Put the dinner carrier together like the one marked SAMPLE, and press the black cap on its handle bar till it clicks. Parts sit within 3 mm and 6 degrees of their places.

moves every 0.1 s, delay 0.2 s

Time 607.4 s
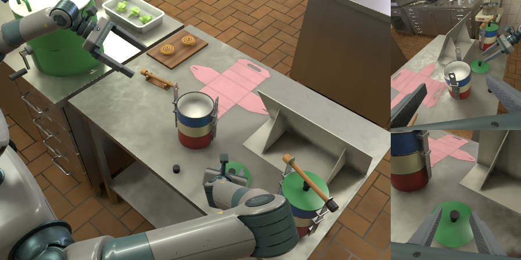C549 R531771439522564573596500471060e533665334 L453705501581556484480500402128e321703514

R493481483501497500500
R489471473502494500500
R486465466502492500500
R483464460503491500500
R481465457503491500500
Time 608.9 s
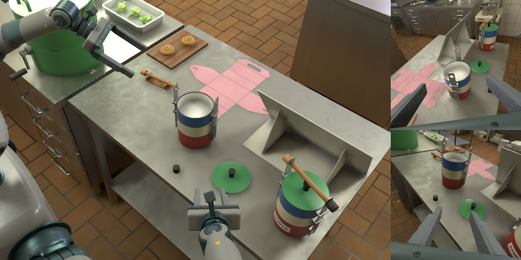C549 R509735393496556583600500505060e512649267 L453705501581556484480500402128e322704514

hold
hold
hold
hold
hold
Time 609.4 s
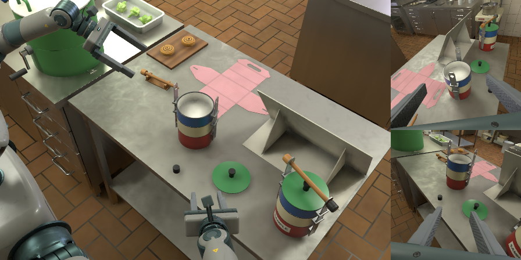C549 R508734392494556583600500507060e510649265 L453705501581556484480500402128e322704514

hold
R500498499
R499497498501499501500
R499495496502499502500
R498494494504499502500
R497493493504499503500
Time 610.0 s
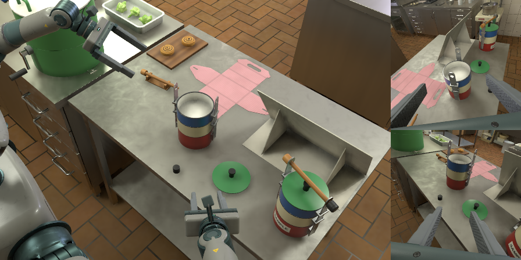C549 R507733391494555583600501507060e509650263 L453705501581556484480500402128e322704514

R496493492505498503500
R495494491504498504500e496527477
R494496490504497504500e496533476
R493498488504497505500e495538476
R493502488503496505500e495543475
